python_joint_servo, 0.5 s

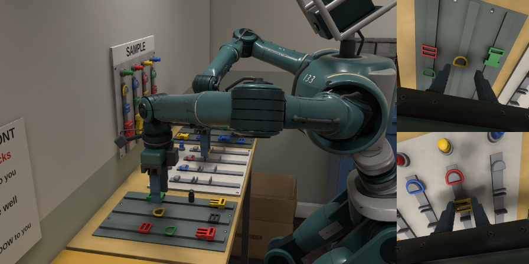R joints 110 19 -114 103 -75 71 -103, 415 -44 40, -1 -1 -100, 0 -100 1, 32. L joints 117 57 -122 103 -78 78 -138, 454 300 60, 0 0 -100, 1 -100 0, 47. Torso joints 281. Base. Camera 170 1119 503, 21 -92 -32, -98 -22 -1
right.servo_j([1.913, 0.339, -1.982, 1.797, -1.301, 1.236, -1.798])
right.gripper.move(0.032)
left.servo_j([2.035, 0.990, -2.126, 1.798, -1.355, 1.366, -2.417])
left.gripper.move(0.047)
torso.move(0.281)
base.move(0.000, 0.000, 0.000)

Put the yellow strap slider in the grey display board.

right.servo_j([1.900, 0.329, -1.987, 1.803, -1.321, 1.217, -1.784])
right.gripper.move(0.021)
left.servo_j([2.023, 1.001, -2.131, 1.793, -1.370, 1.359, -2.429])
